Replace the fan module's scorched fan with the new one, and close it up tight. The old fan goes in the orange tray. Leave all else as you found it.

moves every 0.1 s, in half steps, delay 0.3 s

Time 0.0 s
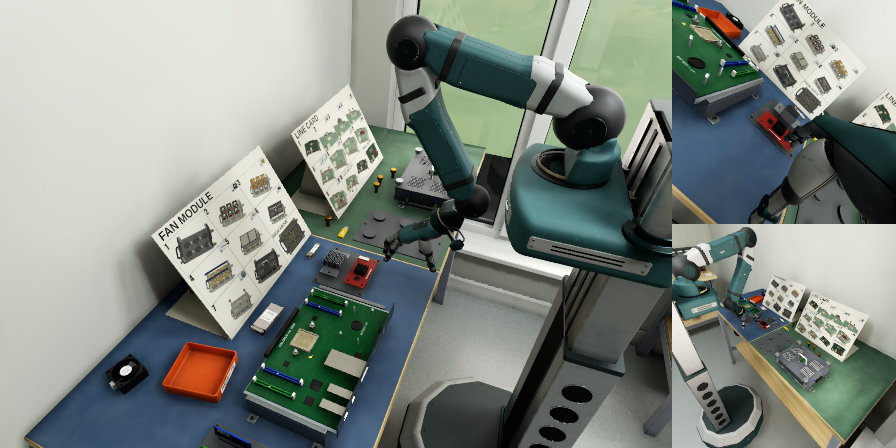C538 R546690455500600500408500538096t515488623i521606624m504606625e535560463

hold
R500496513500504500500
R498490532500512500500
R497480556500520500500
R495472578500526500500
R497468592500528500500
R500466600500530500500
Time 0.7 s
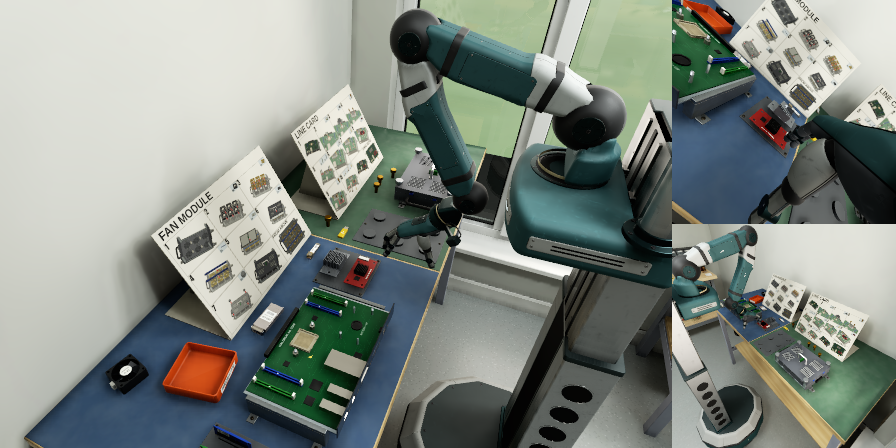C538 R545688462500600500411500546096t515488623i521606624m504606625e539555469

R509466600500530500500
R519464598500530500500
R531464595501528498500
R544466593503528499500
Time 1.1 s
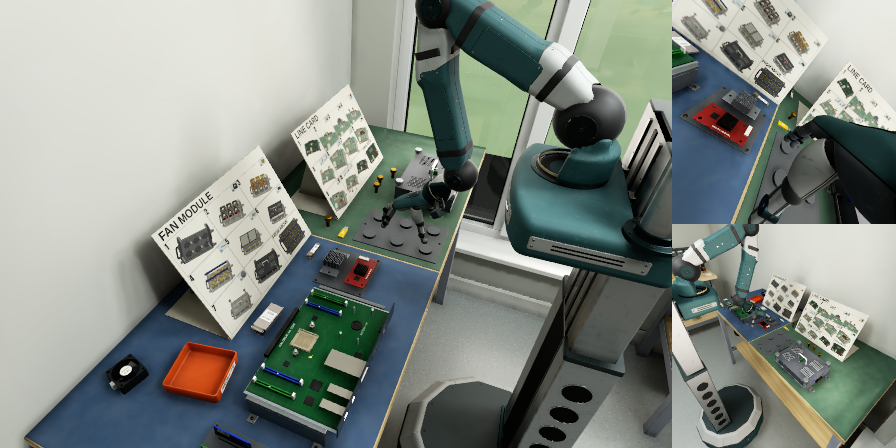C538 R545681482500600499424500565096t515488623i521606624m504606625e553542480

R554466586502530501500
R563468582500530500500
R572472575501530498500
R579476570501530498500
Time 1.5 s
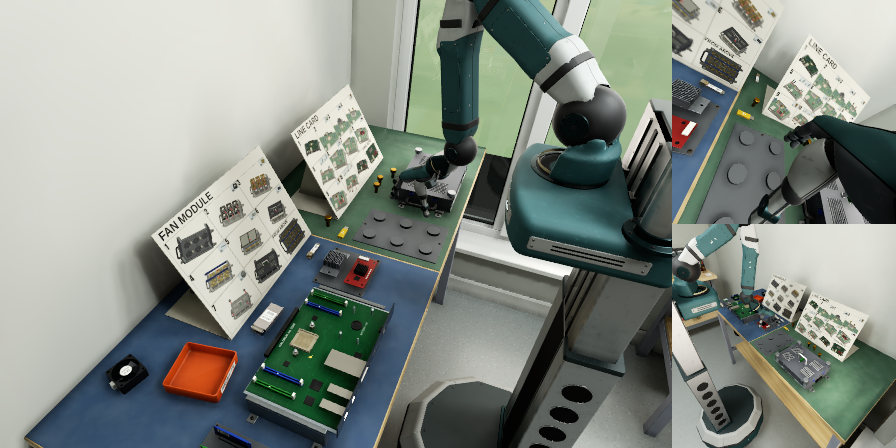C538 R553673501499600500440500580096t515488623i521606624m504606625e569533487

R587480564501530498500
R593486556501532498500
R598492550502532501500
R602498543503532499500
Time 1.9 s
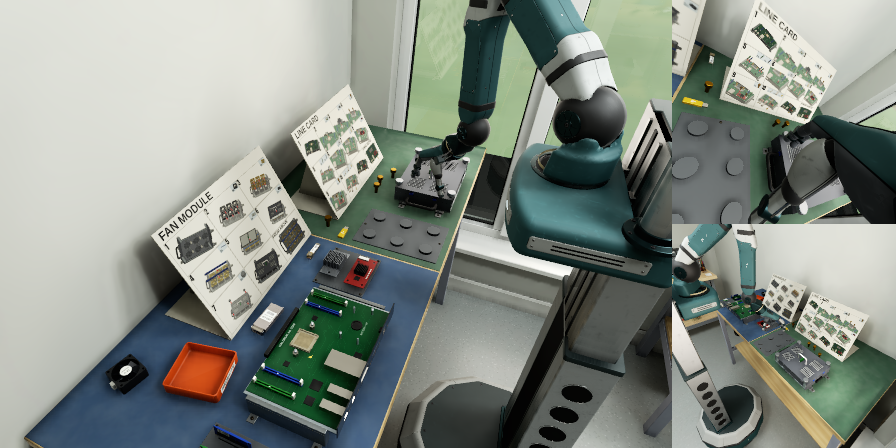C538 R569668516500600499460501592096t515488623i521606624m504606625e585527491

R604500537501530498500
R606500534501530498500
R606500529501530498500
R606502525501530498500
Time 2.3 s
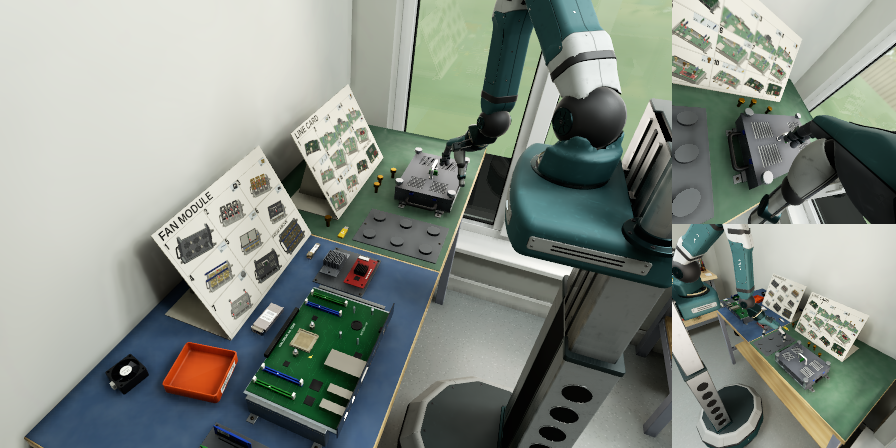C538 R590666526499600500483500599096t515488623i521606624m504606625e600526495

R607502523501530498500
R608500521501528498500
R607500519499528497500
R604502515498526499500
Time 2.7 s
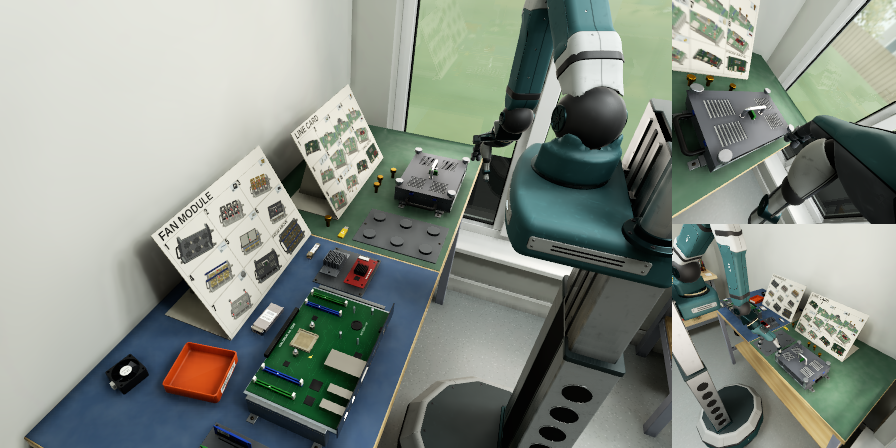C538 R612666532499600500506500600096t515488623i521606624m504606625e614526496

R588502512501522498500
R567500508501516498500
R540500504
R517500502
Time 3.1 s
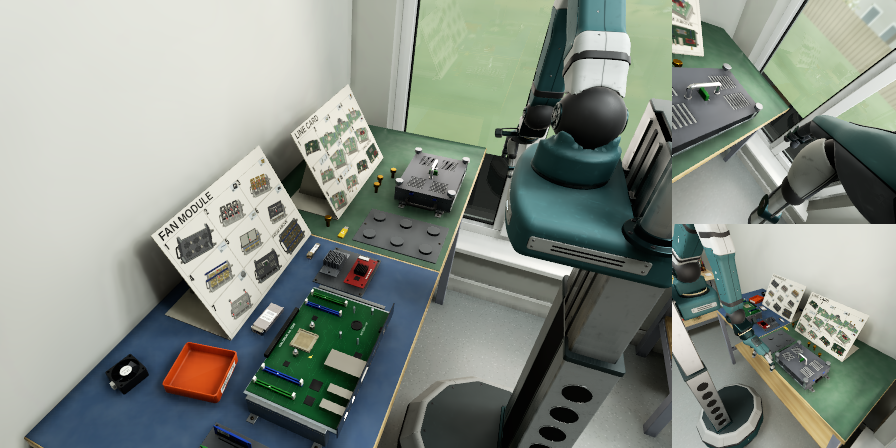C538 R633666536499600500525500597096t515488623i521606624m504606625e626527495

hold
hold
hold
B500500502
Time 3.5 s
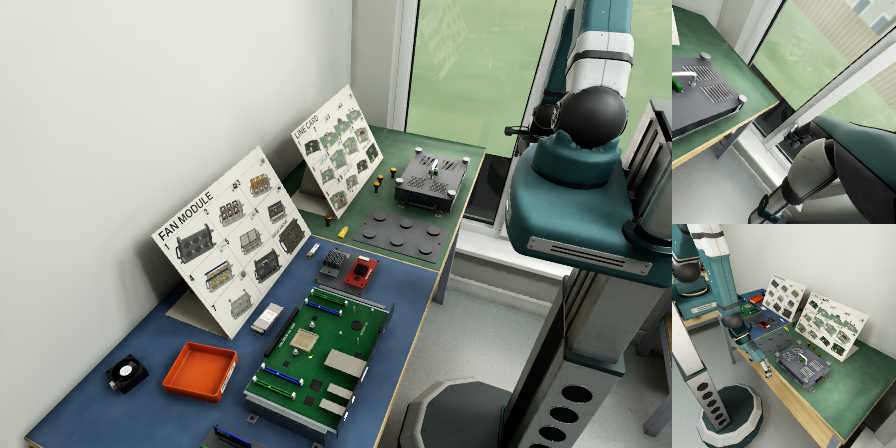C538 R638666537500600500528500596096t515488623i521606624m504606625e629527494

B500500508
B500500517
B500500525
B500500533
B500500541
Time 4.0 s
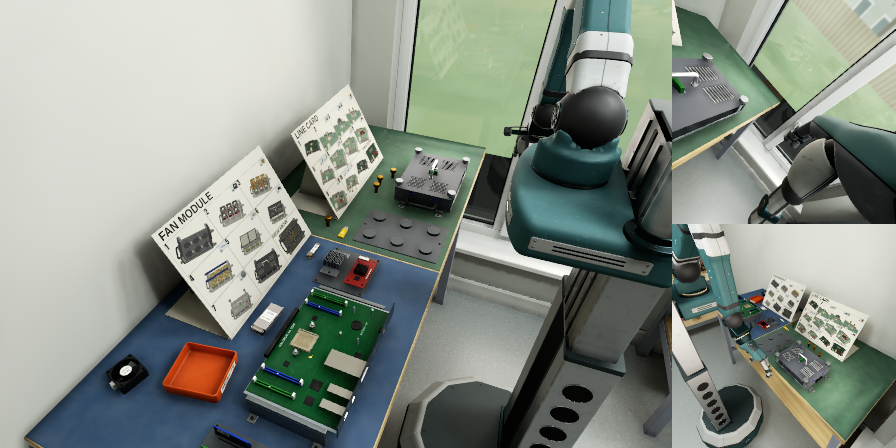C538 R635666537500600500526500597096t515488623i521606624m504606625e628527494

R498500499 B500500548
B500500554
B500500559
B500500565
